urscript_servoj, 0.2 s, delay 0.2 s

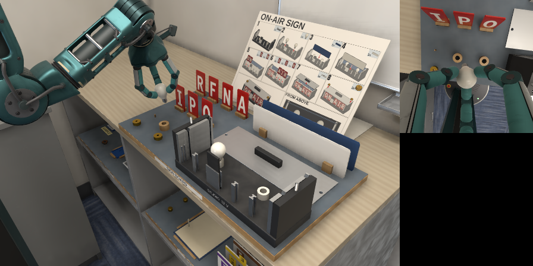R joints -18 -5 121 39 -86 116, 374 173 169, 20 11 -97, -7 -99 -12, 29, tips 0 -23 151, 20 11 151, -20 11 151. Torso joints 830. Base. Camera 225 -598 555, 25 78 -57, 94 -34 -6
servoj([-0.3095, -0.0872, 2.1111, 0.6776, -1.4994, 2.0267])
rq_move(205)
set_thumb([0.000, -0.023, 0.151])
set_index([0.020, 0.011, 0.151])
set_middle([-0.020, 0.011, 0.151])
set_torso([0.830])
set_base([0.000, 0.000, 0.0000])

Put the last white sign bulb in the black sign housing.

servoj([0.0219, -0.1417, 2.2751, 0.8013, -1.6416, 1.8128])
rq_move(230)
set_thumb([0.000, -0.012, 0.146])
set_index([0.004, 0.003, 0.144])
set_middle([-0.003, 0.002, 0.143])
set_base([0.000, 0.000, -0.0001])
